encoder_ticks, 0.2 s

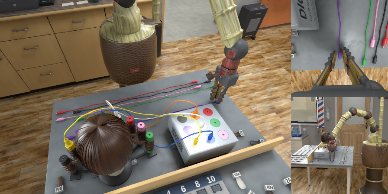R joints -33 33 33 77 2 36 -62, 563 349 34, 0 3 -100, -100 -4 0, 22. Torso joints 231. Base. Camera 1037 -115 674, -66 14 -74, 23 97 -2
1677,2427,2424,2921,2074,2456,1345,22,231,0,0,2048

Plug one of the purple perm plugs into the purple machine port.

1677,2433,2429,2918,2071,2443,1354,0,231,0,0,2048
